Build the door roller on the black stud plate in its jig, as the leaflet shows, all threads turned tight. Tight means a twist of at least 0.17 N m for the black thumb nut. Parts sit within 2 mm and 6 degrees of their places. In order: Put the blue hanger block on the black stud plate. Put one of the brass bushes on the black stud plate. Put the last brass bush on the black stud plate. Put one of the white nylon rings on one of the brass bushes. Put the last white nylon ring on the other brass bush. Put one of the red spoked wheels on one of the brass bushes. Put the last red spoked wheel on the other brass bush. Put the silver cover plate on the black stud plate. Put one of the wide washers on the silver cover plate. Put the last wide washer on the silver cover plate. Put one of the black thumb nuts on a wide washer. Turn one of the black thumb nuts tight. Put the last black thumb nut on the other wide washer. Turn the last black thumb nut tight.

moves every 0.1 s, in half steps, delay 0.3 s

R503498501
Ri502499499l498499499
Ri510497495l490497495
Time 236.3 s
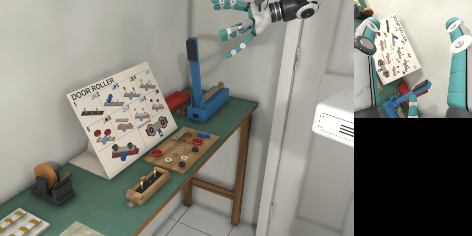C526 R536555524405530507509502600158t500410647i585472647m553573647r447573647l415472647e636466458

Ri519494489l481494489
Ri518494489l482494489
Ri516495489l484495489
Ri512496491l488496491
Ri507498494l493498494
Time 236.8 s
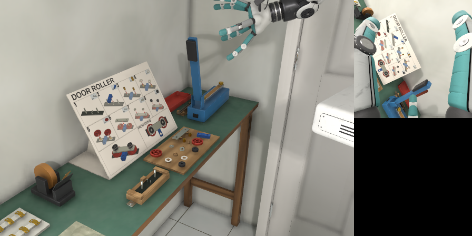C526 R536555524405530508509502600158t500410647i597468640m553573647r447573647l403468640e636466458

Ri504499496l496499496
hold
R507510501506496495500t500504500m498497500r502497500
R514526502518490486500t500507500m496494500r504494500
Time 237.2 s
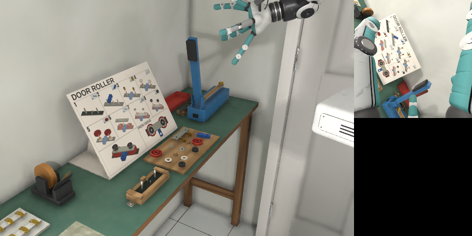C526 R536555524405530508509502600158t500410647i611464630m553573647r447573647l389464630e636466458

R515532504527482477500t500510500m494492500r506492500
R512530503533476472500t500510500m494492500r506492500
R509528505537474470500t500509500m494491500r506491500
R506524504538472472500t500507500m494491500r506491500
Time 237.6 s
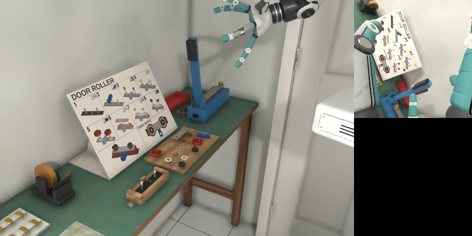C526 R538560524408538504501490600150t500417647i612464629m549567647r451567647l388464629e635466459

R504522505538470472500t500505500m494491500r506491500
R504520505538470472500t500505500m493491500r507491500
R504518505539470474500t500506500m493491500r507491500
R503518503540468476500t500507500m493491500r507491500
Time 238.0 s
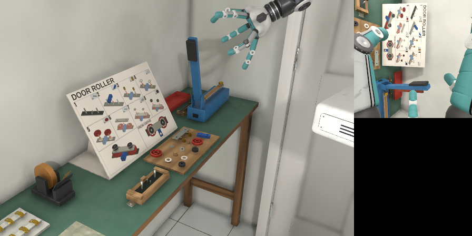C526 R539566525416554500479468592129t500427647i612464629m542558647r458558647l388464629e635466460

R503520503540468476500t500508500m493491500r507491500
R502520504541468475500t500508500m493491500r507491500
R502520504541466475500t500509500m493491500r507491500
R502520505540464476500t500509500m493490500r507490500
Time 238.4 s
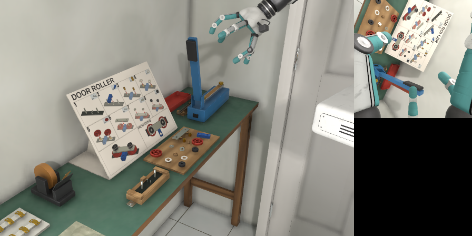C526 R540572526430571500448448568103t500435647i612464629m533546647r467546647l388464629e633467460

R502522505540462476500t500508500m493490500r507490500
R502524504540462478500t500509500m493490500r507490500
R502524504540460478500t500510500m493490500r507490500
R502524504540460478500t500511500m493490500r507490500
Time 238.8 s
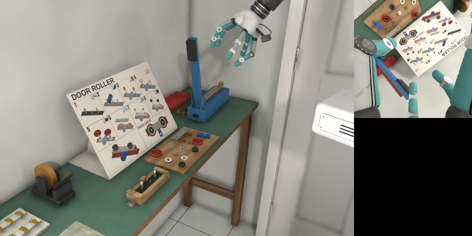C526 R541577527444582507423445533078t500446647i612464629m525535647r475535647l388464629e632467461

R501526506541458479500t500511499m493490499r507490499
R502530505539456480500t500511499m496495499r504495499
R501534506539454478500t500511500m497496500r503496500
R499536507539454478500t500512500m498498500r502498500
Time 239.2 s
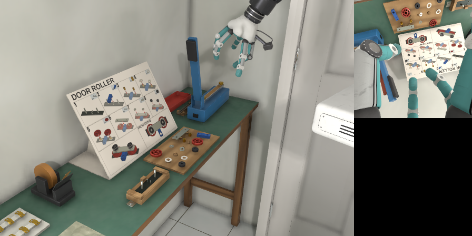C526 R540582528453587516412453496055t500457647i612464629m518525647r482525647l388464629e630467462

R498544510537452479500t500511500
R497552512535448480500t500507497i500500501m495493497r505493497l500500501
R497566517526452480500t500501500m500499500r500499500
R492576521514462478500t500501500
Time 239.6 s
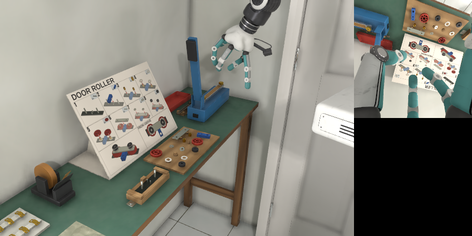C526 R540591531461588527417479449036t500472647i612464629m514520647r486520647l388464629e623469465

R487580525503470477500t500507498i497501502m497496498r503496498l503501502
R485580526494474472500t500500501i499500500m501502501r499502501l501500500
R485576524488474468500t500500501i501500499m500500499r500500499l499500499
R480574524484476468500m502503501r498503501
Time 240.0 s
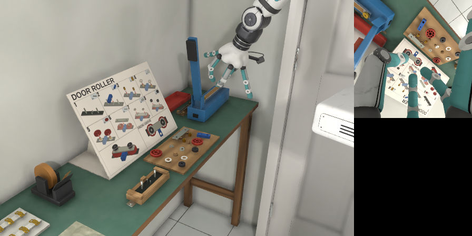C526 R537608535467591526435499424030t500476646i612464630m513518646r487518646l388464630e610474476

R478574525483476471500
R476576524483476471500
R475570522485480476500
R476560520489484485500
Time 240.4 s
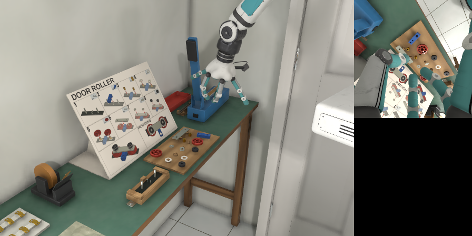C526 R534623539484598513449503414030t500476647i613464629m513518646r487518646l387464629e599484486

R482544514494488492500
R487532510497492497500
R492526506499494498500
R499526503500498500500
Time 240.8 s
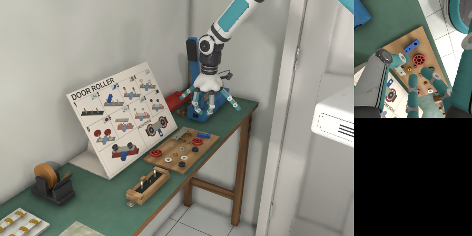C526 R528639544500600501463500407031t500476647i613464629m514519646r486519646l387464629e584503498

R503518501
hold
hold
hold
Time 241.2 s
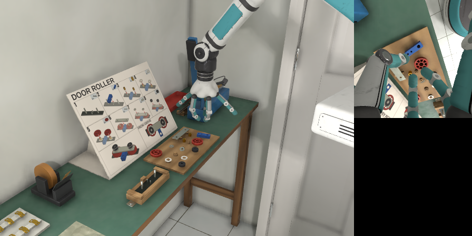C526 R527645545500600500466500406031t500476647i613464629m514519646r486519646l387464629e581508500

hold
hold
R504496498
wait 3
R503520501500498500500
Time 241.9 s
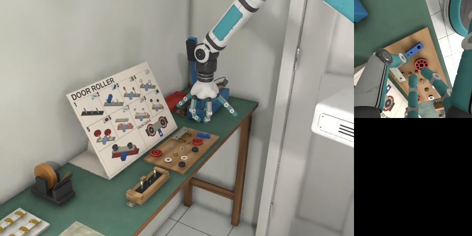C526 R527644545500600500465500406031t500476647i613464629m514519646r486519646l387464629e582508500

R501542502
R500550500500498500500
R500548500
R504546498501498502500
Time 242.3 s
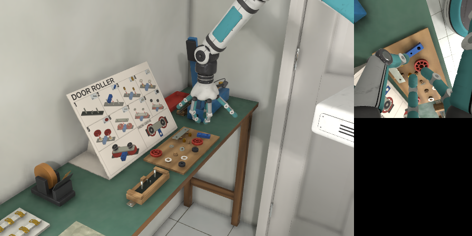C526 R527649545500600500466500406031t500476647i613464629m514519646r486519646l387464629e580511501

R504542498
R503532501
R502524499500500500500
R502512499
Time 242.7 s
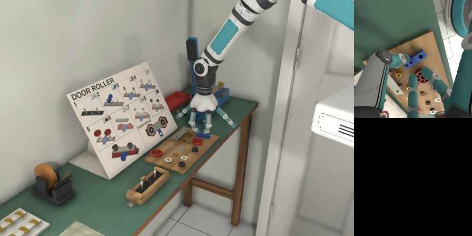C526 R527659545500600500468500405031t500476647i613464629m514519646r486519646l387464629e577518503

hold
hold
hold
Rt500502500m500499500r500499500
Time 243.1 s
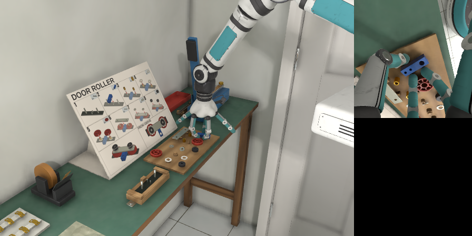C526 R527663545500600500468500405031t500476647i613464629m514519646r486519646l387464629e576521504

Rt500505500m498497500r502497500
hold
Rt500505500m497497500r503497500
Rt500505500m497497500r503497500
Rt500505500m497497500r503497500
Rt500505500m498496500r502496500
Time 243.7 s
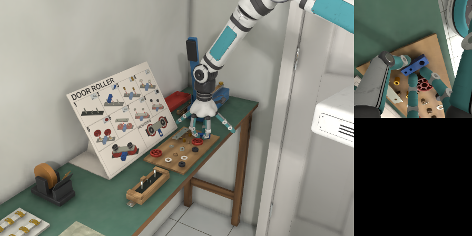C526 R527663545500600500468500405024t500481647i613464629m512516646r488516646l387464629e576521504

Rt500501500m498496500r502496500
Rt500502498m499498499r501498499
Rt500506496i497501503m498497497r502496497l503501503
Rt500510495i494502505m496495496r504495496l506502505
Rt500510495
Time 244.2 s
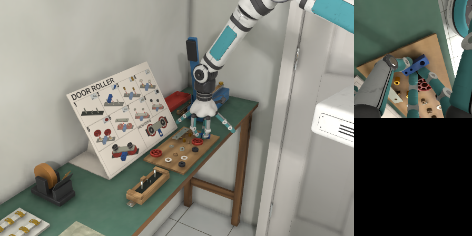C526 R527663545500600500468500405017t500485647i613464629m510514647r490514647l387464629e576520504

Ri494502505m497494497l506502505
Rt500508496i494502505r503494497l506502505
Ri494502505l506502505
Ri494502504l506502504
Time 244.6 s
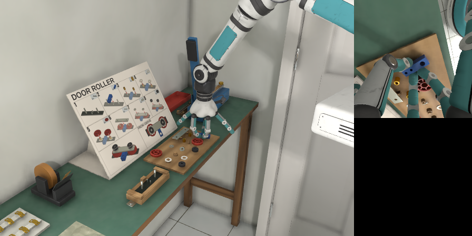C526 R527663545500600500468500405015t500486646i608465633m509514646r491514646l392465633e576521504

Ri493502504l507502504
R503494501i493502504l507502504
R502476499i493502504l507502504
R499456492500502500500i493502504r502493497l507502504
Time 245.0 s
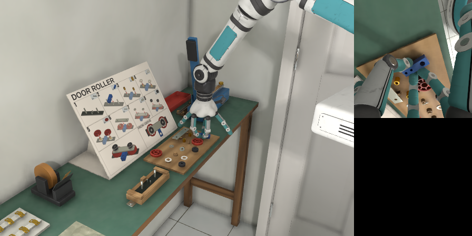C526 R527663545500600500468500405015t500486646i601468639m509514646r491514646l399468639e576521504

R485450465500504500500
R467454436500506500500
R451464410500508500500i497501501m498494497l503501501
R444472398500508500500
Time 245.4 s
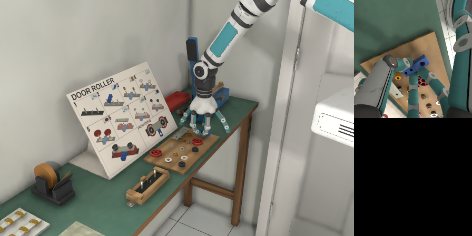C526 R526657543500600500466500406015t500486646i593470644m509514646r491513646l407470644e577515501

R444480394498508501500
R444484394498506501500
R444490394500506500500
R441492393500508500500
